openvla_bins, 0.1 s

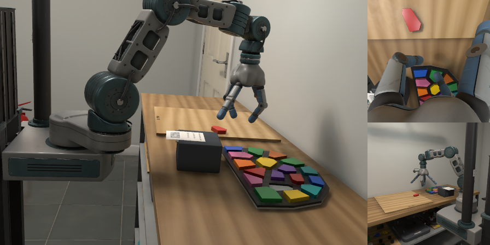R 182 -23 1127, -8 96 26, 76 23 -61, 42, tips 0 -31 158, 124 0 138, 0 31 158, -124 0 138. Base. Camera 359, 9 -96 -26

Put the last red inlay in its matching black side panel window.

123 125 136 130 102 121 68 128 128 128 128 128 128 128 128 128 128 128 128 128 128 128
